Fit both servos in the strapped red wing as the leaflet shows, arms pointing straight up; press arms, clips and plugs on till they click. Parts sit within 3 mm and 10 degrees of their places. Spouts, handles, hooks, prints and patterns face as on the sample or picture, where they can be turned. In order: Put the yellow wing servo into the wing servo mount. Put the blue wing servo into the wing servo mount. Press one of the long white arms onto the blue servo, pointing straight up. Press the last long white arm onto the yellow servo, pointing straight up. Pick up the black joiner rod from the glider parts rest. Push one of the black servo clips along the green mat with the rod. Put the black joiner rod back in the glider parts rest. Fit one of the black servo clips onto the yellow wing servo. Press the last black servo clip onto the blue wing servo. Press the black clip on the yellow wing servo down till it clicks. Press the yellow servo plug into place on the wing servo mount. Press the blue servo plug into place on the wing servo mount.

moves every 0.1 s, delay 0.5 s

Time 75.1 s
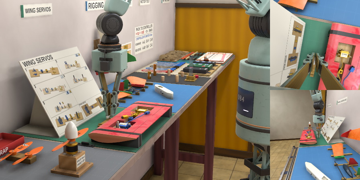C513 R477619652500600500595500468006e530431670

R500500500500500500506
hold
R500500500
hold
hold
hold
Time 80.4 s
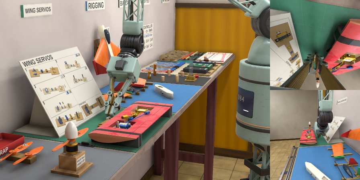C513 R477620652475571434594500465005e514444709

R500495500499505495500
R500490500497510490500
R501487500495515486500
R502484500493520481500
R503483501491524478500
R505483502491526476500
R508484503491526476500
R511487503491526475500
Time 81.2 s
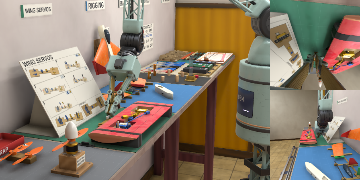C513 R477618652475571434591493458004e516441708

R513489504490526475500
R515492505490526475500
R517494506490526475500
R517496506491525475500
R517497506491525475500
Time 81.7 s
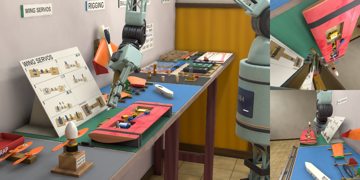C513 R479610653475571434556456430004e522434709

R517498505491525475500
R518498505491526475500
R518499505491526475500
R518500506491526475500
R517500506491526475500
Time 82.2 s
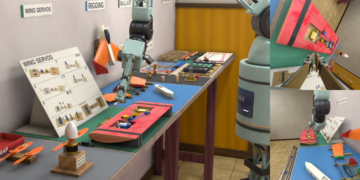C513 R487606656475571434495431428004e525429711

R518500506491525475500
R518501506491525475500
R518502506491526475500
R517504505491526475500
R516506505491525476500
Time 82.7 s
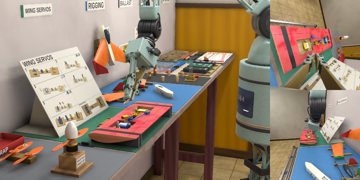C513 R496605658474571434436436456004e527427714

R512508504492522478500
R510508503493519481500
R507507502495514487500
R503506501497509492500
R501503500499504496500
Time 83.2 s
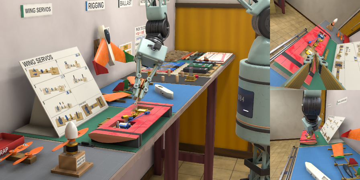C513 R506605661475571434405469503004e527428717

hold
R500500500
hold
hold
hold
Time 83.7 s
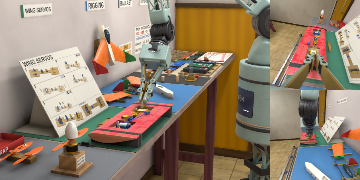C513 R510609663474571434406498535004e524432719

R500501500
R501503499
R501505498
R500506498
R500504498
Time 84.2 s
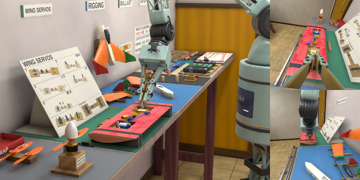C513 R510609663475571434407500536004e524432719

R500502498
R499500497
R499500497
hold
R499501499
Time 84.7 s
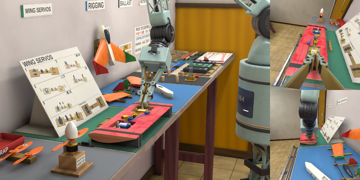C513 R510611662475571434407500535004e522434718

R499501499499500500500
hold
hold
hold
hold
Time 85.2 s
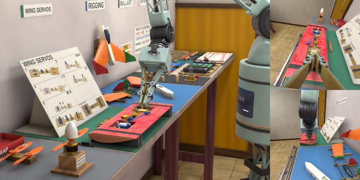C513 R510611661475571434407500536004e522434717

R500500500500500500510
R500500501500500500508
hold
hold
hold
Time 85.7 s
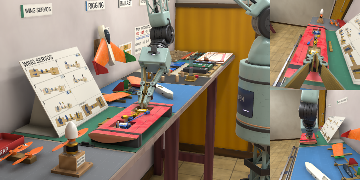C513 R510611661475570434407500536004e521434717

hold
R500498500501497502500
R500495501502494505500
R500491502504488511500
R499489504506483516500
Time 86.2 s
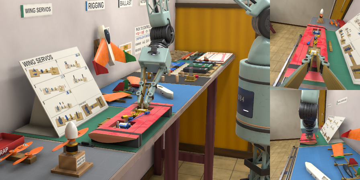C513 R510611661475570434407500536014e521434718

R499487507508478521500
R499487509509475523500
R499489512510474524500
R497492514510474524500
R497494515510473524500
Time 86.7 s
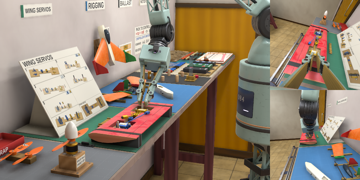C513 R510609662475571434404488524014e523432718

R497495516511473524500
R498496516512473524500
R498497516512473523500
R498497516512472523500
R498497516512472522500
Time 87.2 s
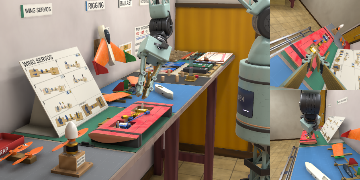C513 R509603668475571435417450477014e529426722

R497497517512472522500
R497498517513472521500
R497498517514471521500
R498498516514471520500
R498498516514471519500
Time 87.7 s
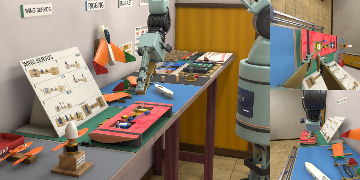C513 R508602676476574437466433434014e534421727

R497499517514470518500
R497498517514470518500
R497498517514470517500
R498499516514469516500
R498499516514468515500
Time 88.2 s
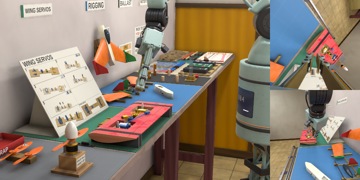C513 R507600684478579443528449419014e539417730

R497499517514468514500
R497499517515468513500
R498499517515468512500
R498499516514467511500
R498499516514467510500
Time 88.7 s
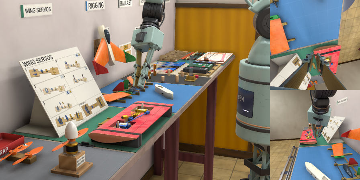C513 R506600693482586452580484442014e545412730

R498499516514466509500
R498499516514466508500
R497500516514466506500
R498500516514467505500
R498500515514468504500
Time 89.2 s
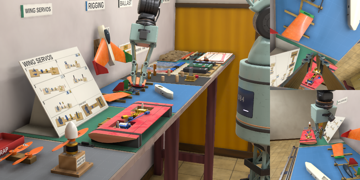C513 R504599702487592464599513496014e549408727

R499500514513469502500
R499501513512471500500
R499501513511472499500
R499500513511471499500
R499500514511470498500
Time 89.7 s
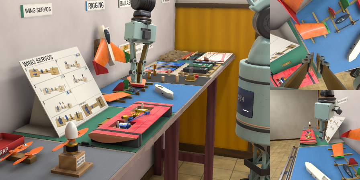C513 R503598710492597479580519557014e552406723

R499500515512469496500
R499500516513467495500
R499500516513465493500
R499500517513465491500
R498501516513466489500
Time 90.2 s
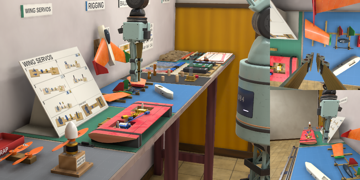C513 R502598717498600495539505592014e551406719

R499502516512466488500
R498501516512466486500
R499502517512467485500
R499504515512468483500
R500505514511469482500
